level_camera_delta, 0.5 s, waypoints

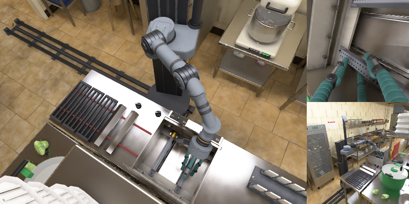R 78 1086 138, -36 75 -56, -53 33 78, 46. Base. Camera 2072, -7 89 44, 100 8 0

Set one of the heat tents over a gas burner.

R494454508500500500500 B500500500
